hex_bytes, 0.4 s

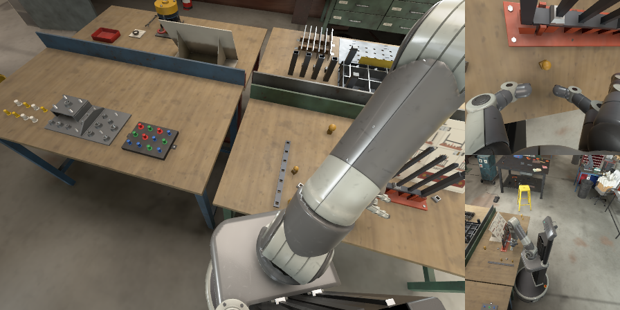R 463 804 292, 27 96 12, 91 -21 -35, 37, tips 0 -31 158, 30 125 157, 0 29 160, -30 125 157. Base. Head -10 58. Camera 891, 0 85 53, 100 0 0

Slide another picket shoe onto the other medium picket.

8852777D48F55FAB03C28800800800800800800800800800800800800800800800800800
